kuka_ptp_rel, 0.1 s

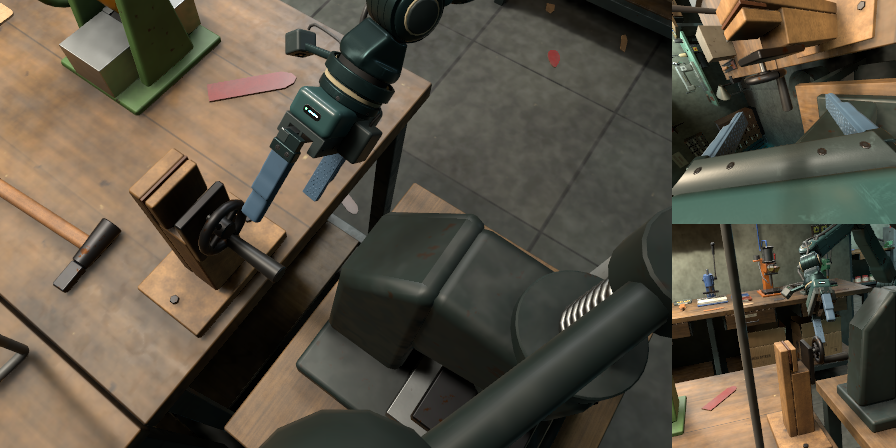R joints -29 36 81 -38 25 -120, 460 439 1072, 11 70 -71, -1 -71 -70, 110. Camera 262 618 1553, 26 -34 -90, -80 -60 -1

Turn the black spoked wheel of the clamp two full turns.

END
